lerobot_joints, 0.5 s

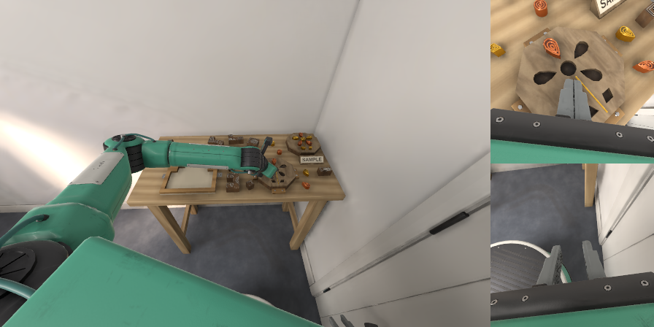R joints -48 -1 12 122 -140 45 -53, 257 -263 627, 59 26 -76, 43 -90 2, 30. L joints 70 37 -91 105 -141 53 53, 652 73 859, 58 -31 -75, -48 -87 -1, 0. Torso joints 623. Base. Head 18 45. Camera 129 25 1417, 67 22 -71, 31 -95 0
{"right_j1.pos": -47.7, "right_j2.pos": -0.7, "right_j3.pos": 11.9, "right_j4.pos": 122.1, "right_j5.pos": -139.7, "right_j6.pos": 44.9, "right_j7.pos": -53.4, "right_grip.pos": 27, "left_j1.pos": 70.4, "left_j2.pos": 36.8, "left_j3.pos": -90.6, "left_j4.pos": 104.8, "left_j5.pos": -141.4, "left_j6.pos": 53.4, "left_j7.pos": 53.3, "left_grip.pos": 0, "t1.pos": 623.4, "forward.pos": 0.0, "left.pos": 0.0, "turn_left.pos": 0.0, "pan.pos": 17.9, "tilt.pos": 45.3}

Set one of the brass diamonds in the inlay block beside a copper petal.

{"right_j1.pos": -47.8, "right_j2.pos": -0.7, "right_j3.pos": 11.9, "right_j4.pos": 122.1, "right_j5.pos": -139.6, "right_j6.pos": 44.8, "right_j7.pos": -53.5, "right_grip.pos": 27, "left_j1.pos": 77.1, "left_j2.pos": 42.2, "left_j3.pos": -92.9, "left_j4.pos": 98.8, "left_j5.pos": -119.5, "left_j6.pos": 42.3, "left_j7.pos": 27.8, "left_grip.pos": 12, "t1.pos": 624.0, "forward.pos": 0.1, "left.pos": 0.0, "turn_left.pos": 0.0, "pan.pos": 17.8, "tilt.pos": 45.1}
